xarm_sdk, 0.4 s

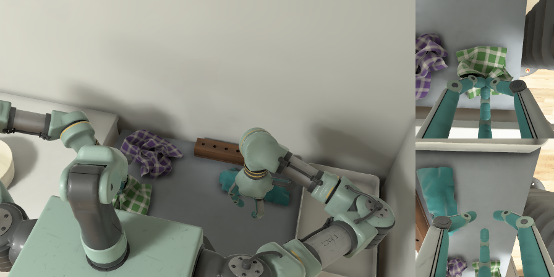R 421 -186 99, 0 0 -100, -87 49 0, 36, tips 0 -26 146, 23 13 147, -22 13 147. L 400 182 76, 0 -33 -94, -84 -51 18, 1, tips 0 9 143, 7 -3 142, -8 -3 143. Camera -302 -239 1205, 63 15 -76, 24 -97 0
right.set_servo_cartesian([420.6, -186.1, 99.2, 179.9, -0.1, -119.4])
right.set_gripper_position(216)
right.move_thumb(0.0, -26.0, 146.4)
right.move_index(22.8, 13.2, 147.0)
right.move_middle(-22.4, 12.8, 146.8)
left.set_servo_cartesian([400.0, 181.7, 75.7, 169.1, -16.2, -55.7])
left.set_gripper_position(3)
left.move_thumb(0.0, 8.8, 142.9)
left.move_index(6.8, -2.5, 141.7)
left.move_middle(-8.1, -3.4, 142.6)

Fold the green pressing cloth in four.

right.set_servo_cartesian([420.6, -185.8, 99.3, 179.9, 0.0, -119.4])
right.set_gripper_position(215)
right.move_thumb(0.0, -26.1, 146.4)
right.move_index(22.9, 13.2, 146.9)
right.move_middle(-22.0, 13.1, 146.7)
left.set_servo_cartesian([398.0, 196.1, 56.8, 167.5, -18.3, -54.6])
left.set_gripper_position(79)
left.move_thumb(0.0, -8.7, 131.8)
left.move_index(-15.3, 8.6, 125.3)
left.move_middle(15.7, 8.5, 124.1)
